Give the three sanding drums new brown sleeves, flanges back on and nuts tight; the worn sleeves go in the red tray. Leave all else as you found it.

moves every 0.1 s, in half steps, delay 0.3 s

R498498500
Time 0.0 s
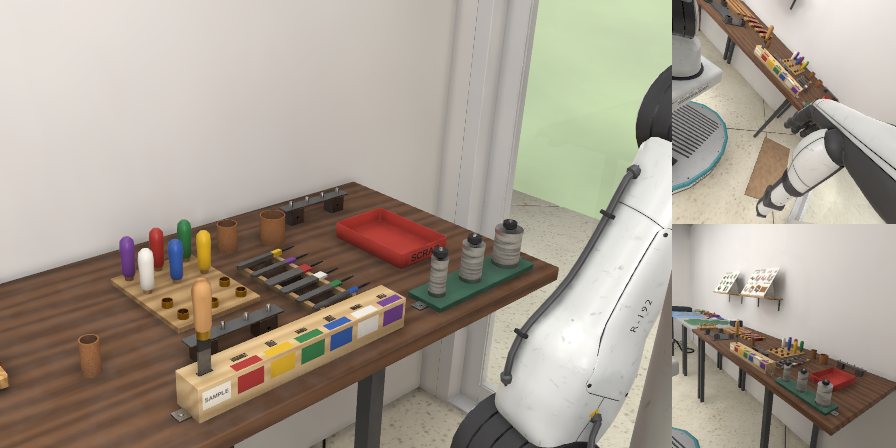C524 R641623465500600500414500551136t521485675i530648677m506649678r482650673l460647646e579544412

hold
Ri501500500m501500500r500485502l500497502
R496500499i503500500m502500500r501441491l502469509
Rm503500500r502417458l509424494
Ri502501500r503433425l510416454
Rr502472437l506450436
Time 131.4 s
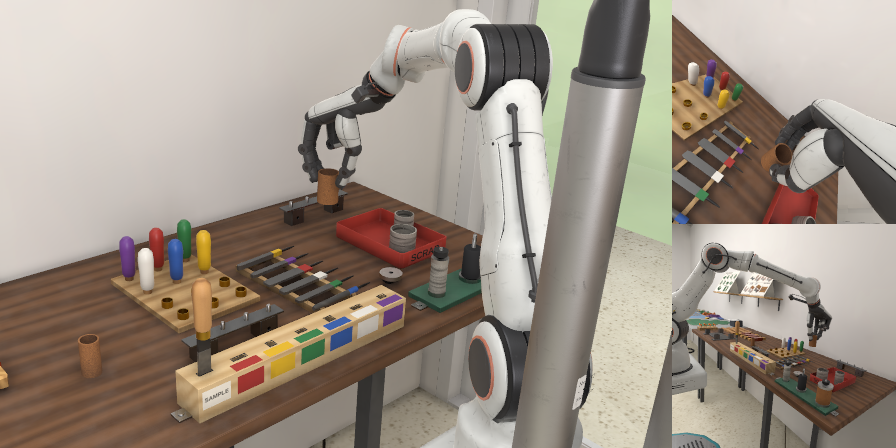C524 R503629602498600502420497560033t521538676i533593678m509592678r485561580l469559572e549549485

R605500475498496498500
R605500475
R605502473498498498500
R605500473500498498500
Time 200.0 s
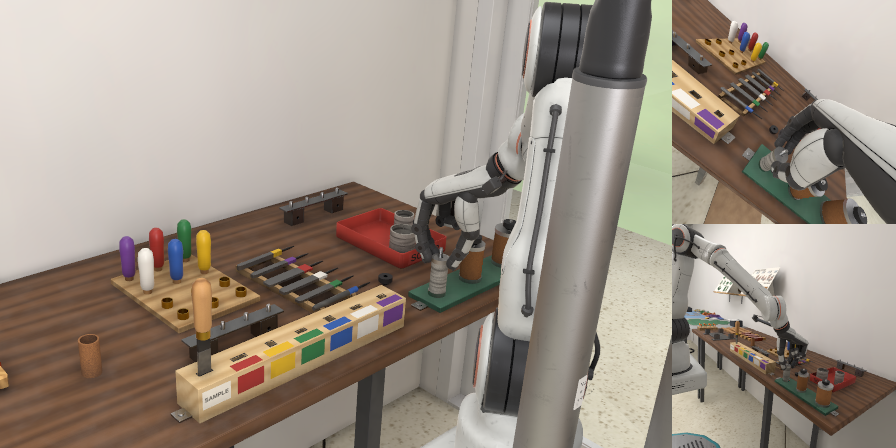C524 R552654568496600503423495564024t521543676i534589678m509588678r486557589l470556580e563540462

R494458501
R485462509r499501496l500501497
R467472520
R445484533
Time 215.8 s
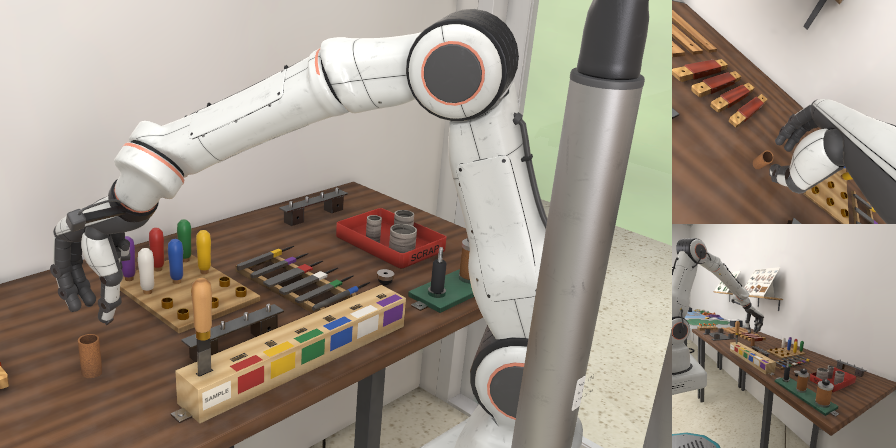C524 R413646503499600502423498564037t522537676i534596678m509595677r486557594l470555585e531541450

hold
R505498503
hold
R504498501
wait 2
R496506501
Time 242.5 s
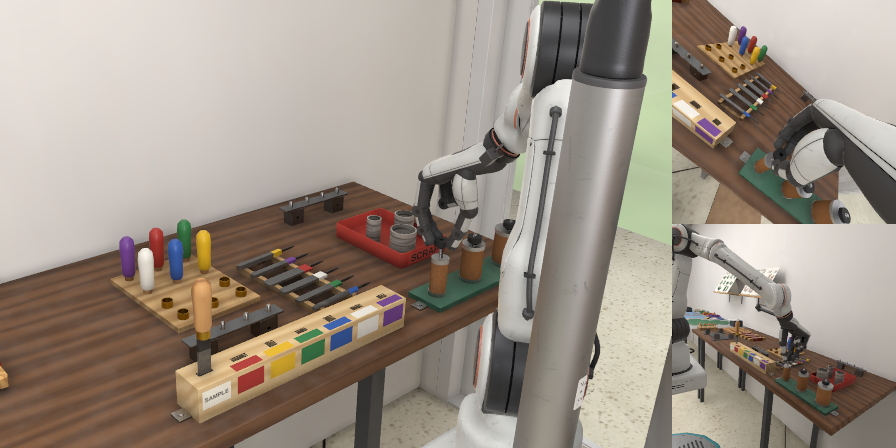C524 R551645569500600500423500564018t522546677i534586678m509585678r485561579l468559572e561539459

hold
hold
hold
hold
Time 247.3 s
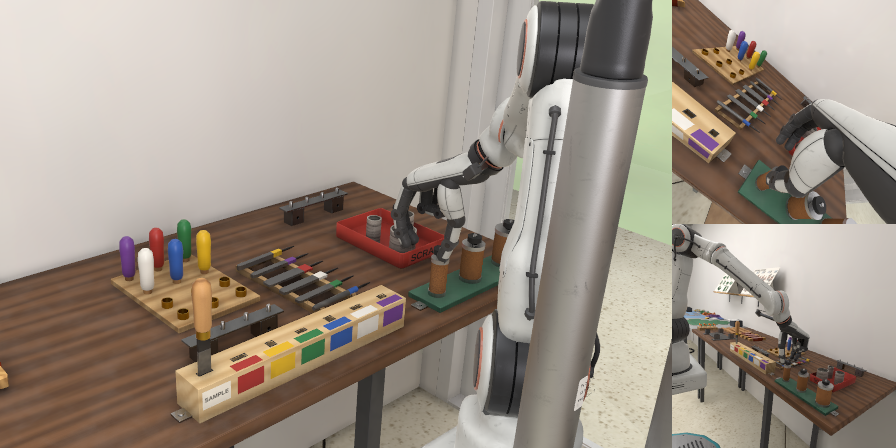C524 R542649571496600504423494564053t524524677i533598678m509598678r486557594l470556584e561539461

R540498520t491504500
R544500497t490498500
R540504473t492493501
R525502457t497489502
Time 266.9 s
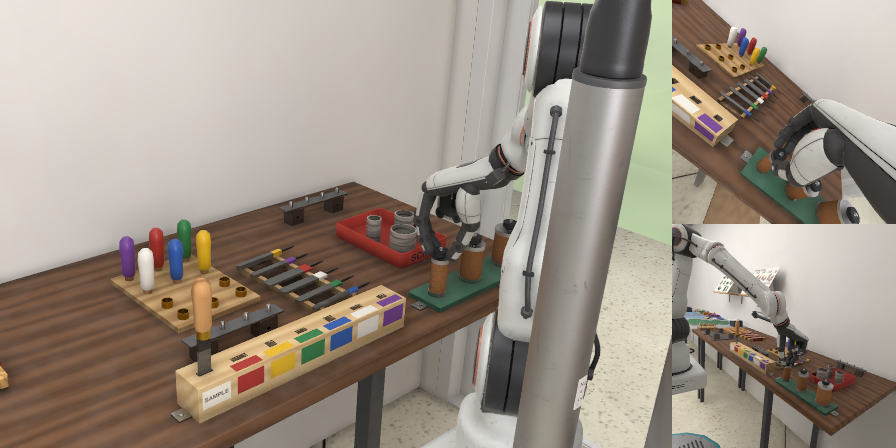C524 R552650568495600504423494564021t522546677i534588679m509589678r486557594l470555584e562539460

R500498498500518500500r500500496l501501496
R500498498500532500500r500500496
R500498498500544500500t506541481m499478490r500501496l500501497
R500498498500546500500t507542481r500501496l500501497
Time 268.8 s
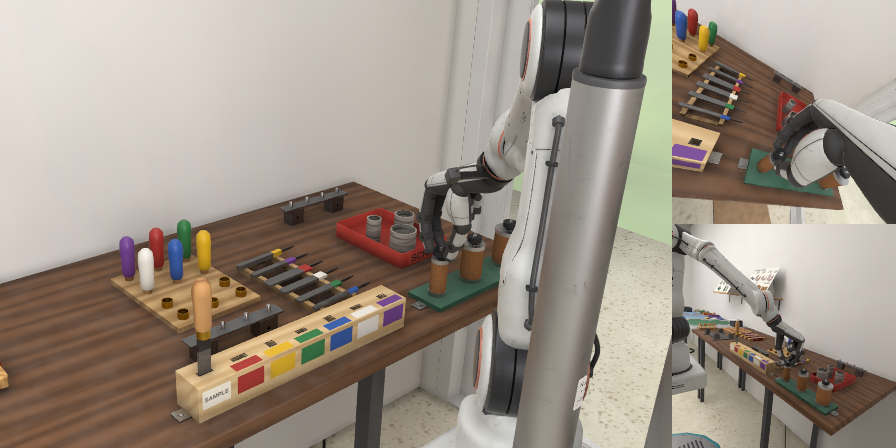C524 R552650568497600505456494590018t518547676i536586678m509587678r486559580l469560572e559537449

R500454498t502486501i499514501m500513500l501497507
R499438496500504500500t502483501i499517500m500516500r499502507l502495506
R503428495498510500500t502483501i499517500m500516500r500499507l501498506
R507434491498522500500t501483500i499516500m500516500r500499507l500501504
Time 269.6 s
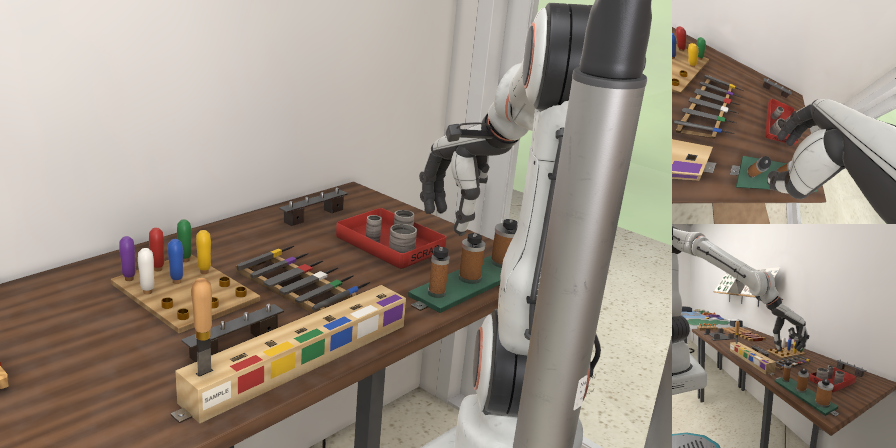C524 R553631567497600505465494593069t521522677i534613678m509613678r486558591l469556582e557537438

R510490486496536501500
R512490486496536501500
R512492486496536499500
R510492486496534499500
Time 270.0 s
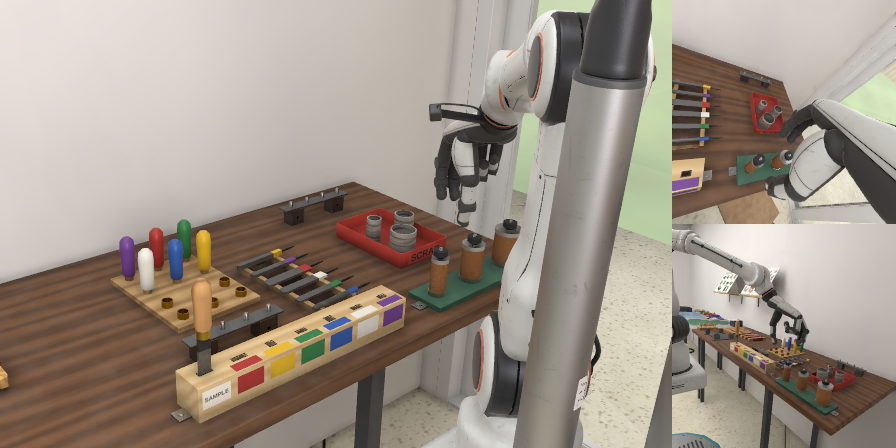C524 R555626564499600504491496599080t521515676i534617678m509617678r486557593l470556584e557538429

R510492486498534498500
R510492486498536498500
R512494486496536499500
R510494488494534499500
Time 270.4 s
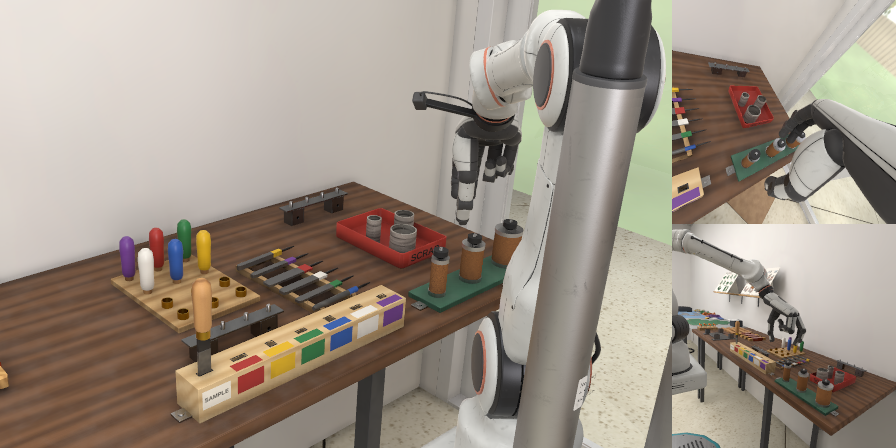C524 R558624561499600503519498598081t521515676i534617678m509617678r486557594l470556584e558538425

R508494489496528499500
R507496491498520498500
R503500493498512498500
hold
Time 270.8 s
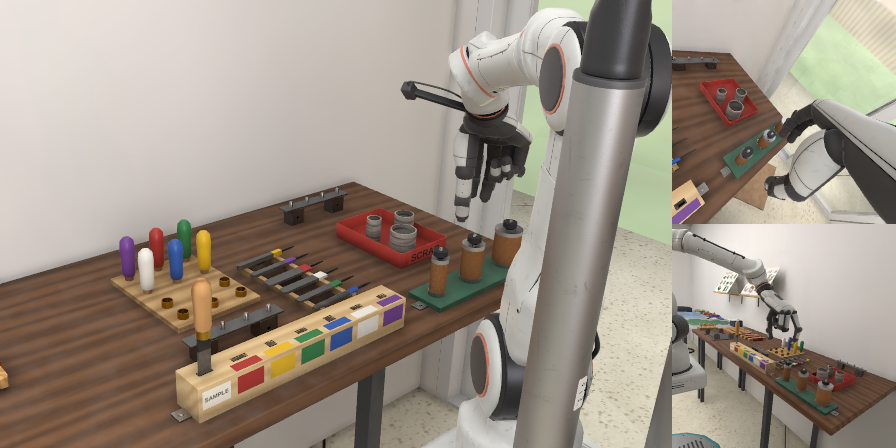C524 R561622558499600501545499589081t521515676i534617678m509617678r486557594l470556584e559538424

R500500500
R500500500498500500500
hold
hold
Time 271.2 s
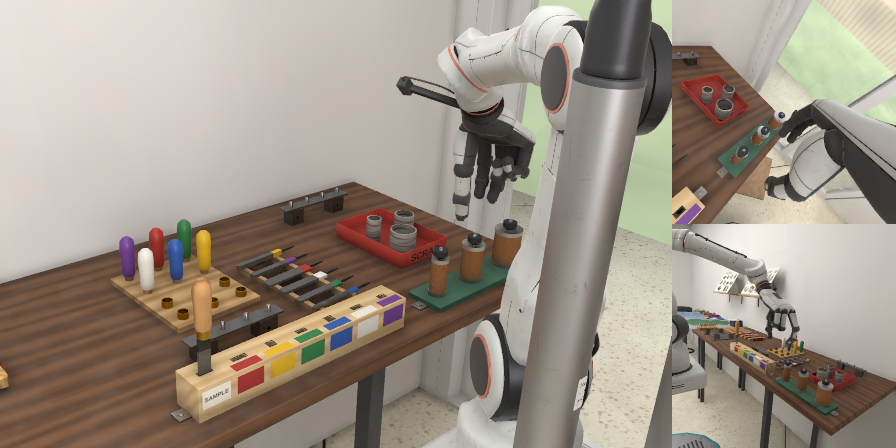C524 R562621557500600501554499584081t521515676i534617678m509617678r486557594l470556584e559538425

hold
hold
hold
hold
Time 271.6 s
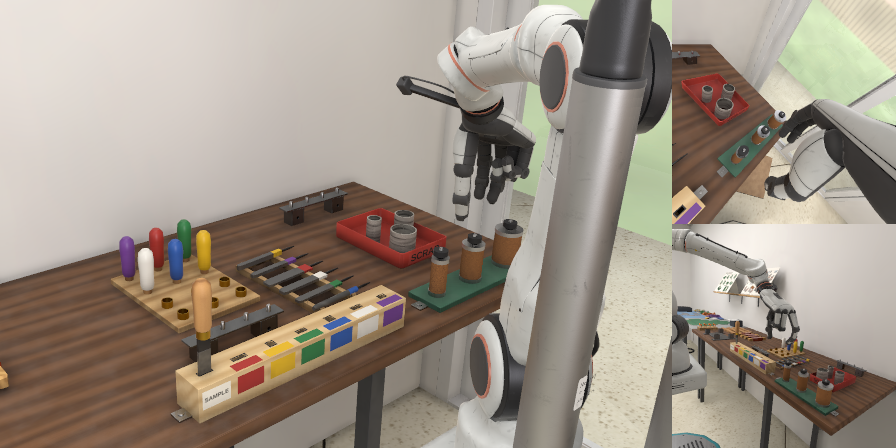C524 R562621557500600500554500584081t521515676i534617678m509617678r486557594l470556584e559538426

hold
hold
hold
hold
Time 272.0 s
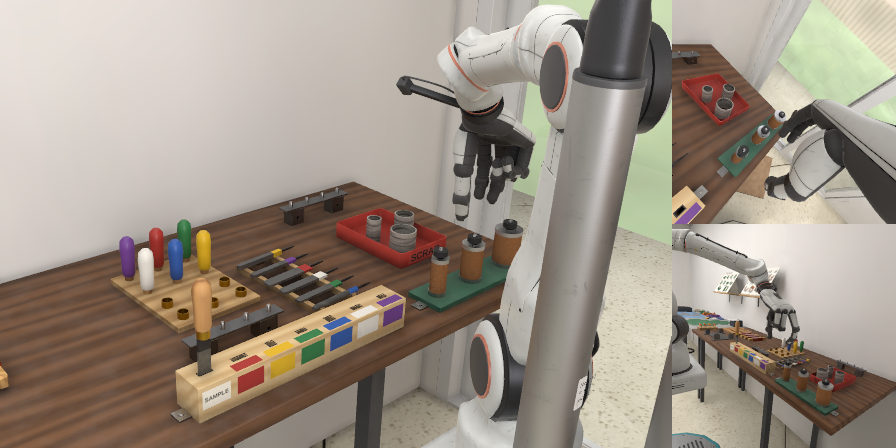C524 R562621557500600500554500584081t521515676i534617678m509617678r486557594l470556584e559538426

hold
hold
hold
hold
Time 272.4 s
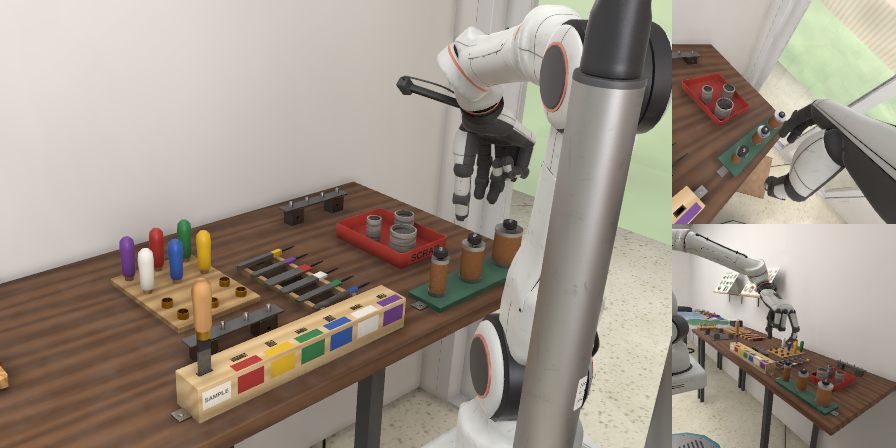C524 R562621557500600500554500584081t521515676i534617678m509617678r486557594l470556584e559538426

done
